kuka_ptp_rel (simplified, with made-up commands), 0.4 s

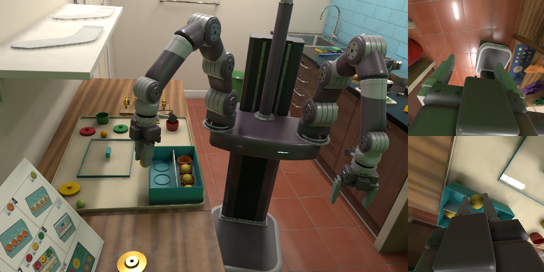R joints 32 16 9 103 1 46 8, 404 -398 117, 9 -5 -99, -64 -77 -2, 32. L joints 16 9 24 118 0 29 -16, 351 272 26, 0 0 -100, 0 -100 0, 94. Torso joints 595. Base. Camera 1191 -152 681, -86 -7 -50, -13 99 8

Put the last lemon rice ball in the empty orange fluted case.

R: PTP_REL {A1 -0.65, A2 -14.78, A3 3.38, A4 16.80, A5 1.47, A6 -5.04, A7 -13.04}
R: GRIP(30.9)
L: PTP_REL {A1 -0.01, A2 0.09, A3 -0.01, A4 -0.09, A5 -0.01, A6 0.03, A7 0.02}
